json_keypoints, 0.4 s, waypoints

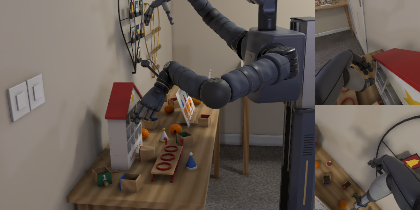R 450 -345 489, 0 0 -100, 100 0 0, 96, tips 15 -12 123, 21 106 124, 4 106 125, -13 107 122, -28 104 102. L 584 175 196, 50 -17 -85, -32 -95 0, 13, tips 15 -33 125, 24 -60 126, 6 -60 126, -10 -40 66, -21 -39 59. Base. Camera 593 1575 667, -6 -96 -29, -100 7 -4
{"right": {"points": [450.1, -345.2, 608.8, 391.9, -345.2, 488.8, 507.9, -345.0, 488.7], "thumb": [14.9, -12.1, 123.1], "index": [21.1, 105.7, 124.2], "middle": [4.0, 106.3, 125.3], "ring": [-12.5, 106.7, 121.6], "little": [-28.1, 104.4, 102.2]}, "left": {"points": [523.7, 195.0, 298.1, 578.4, 159.7, 196.0, 588.7, 190.5, 196.0], "thumb": [15.2, -32.8, 124.6], "index": [23.8, -60.4, 125.7], "middle": [6.3, -60.3, 125.6], "ring": [-9.9, -40.3, 66.1], "little": [-21.1, -38.6, 59.4]}, "base": [0.0, 0.0, 0.000]}

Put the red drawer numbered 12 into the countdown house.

{"right": {"points": [449.6, -344.7, 609.0, 391.5, -344.8, 489.1, 507.5, -344.6, 489.0], "thumb": [14.9, -12.0, 123.1]}, "left": {"points": [515.4, 218.7, 292.8, 520.9, 154.2, 182.9, 581.9, 215.2, 184.0], "thumb": [15.2, -5.8, 124.6], "index": [23.8, -86.4, 125.7], "middle": [6.3, -86.4, 125.6], "ring": [-10.1, -40.3, 66.5], "little": [-20.8, -38.7, 59.5]}, "base": [-0.1, 0.0, 0.000]}
